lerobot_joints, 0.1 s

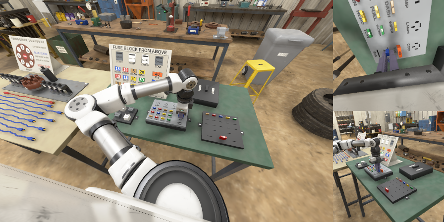R joints -68 94 82 128 83 94 30, 617 25 69, 1 0 -100, 100 -1 1, 8. Torso joints 635. Base. Camera 245 18 542, 62 15 -77, 23 -97 0
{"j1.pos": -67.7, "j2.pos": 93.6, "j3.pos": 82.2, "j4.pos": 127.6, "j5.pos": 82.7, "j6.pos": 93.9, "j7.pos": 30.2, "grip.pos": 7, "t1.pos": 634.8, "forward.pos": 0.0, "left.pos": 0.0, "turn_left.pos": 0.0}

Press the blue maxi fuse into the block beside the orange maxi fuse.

{"j1.pos": -67.7, "j2.pos": 93.0, "j3.pos": 83.4, "j4.pos": 127.8, "j5.pos": 83.9, "j6.pos": 93.3, "j7.pos": 30.2, "grip.pos": 0, "t1.pos": 634.7, "forward.pos": 0.0, "left.pos": 0.0, "turn_left.pos": 0.0}
